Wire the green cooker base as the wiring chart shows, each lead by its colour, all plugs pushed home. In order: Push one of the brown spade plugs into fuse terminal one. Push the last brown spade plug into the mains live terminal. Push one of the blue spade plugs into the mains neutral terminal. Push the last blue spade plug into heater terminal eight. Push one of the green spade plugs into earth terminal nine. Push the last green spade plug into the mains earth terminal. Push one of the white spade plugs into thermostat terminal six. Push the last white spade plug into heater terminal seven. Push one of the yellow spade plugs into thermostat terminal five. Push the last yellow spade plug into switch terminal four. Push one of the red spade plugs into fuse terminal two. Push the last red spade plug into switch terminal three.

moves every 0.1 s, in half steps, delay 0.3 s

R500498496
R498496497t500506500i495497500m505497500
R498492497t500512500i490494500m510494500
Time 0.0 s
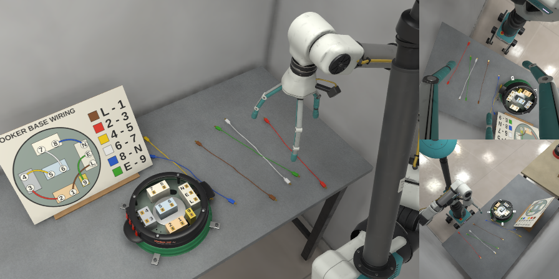C550 R556695424500600500415500448175t500404700i583548700m417548700e639656436

Rt500512500i490494500m510494500
R500492496t500511500i491495500m509495500
Rt500511500i490495500m510495500
R501496497t500511500i491495500m509495500
Rt500511500i491495500m509495500
Rt500511500i491494500m509494500
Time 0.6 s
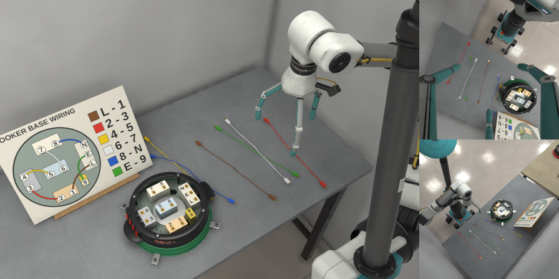C550 R555694424500600500415500448151t500418700i571541700m429541700e639656436

Rt500511500i491494500m509494500
Rt500511500i490494500m510494500
R499498494t500511500i490495500m510495500
R499496494t500511500i490495500m510495500
Rt500512500i490494500m510494500
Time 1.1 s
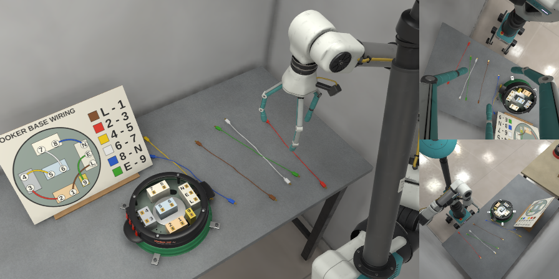C550 R556694424500600500415500448115t500437700i556532700m444532700e639656436

Rt500512500i490494500m510494500
R498498497t500512500i490494500m510494500
Rt500512500i490494500m510494500
Rt500512500i489494500m511494500
Rt500513500i489494500m511494500
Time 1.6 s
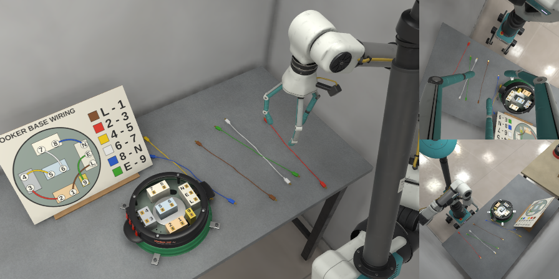C550 R556693423500600500415500448079t500456700i540523700m460523700e639656436

Rt500513500i489494500m511494500
R500496496t500513500i489493500m511493500
R502490495t500513500i489493500m511493500e494508515
R502478492t500506500i489493500m511493500e489512525
R502464492503500501500t500505500i495497500m505497500e483506528
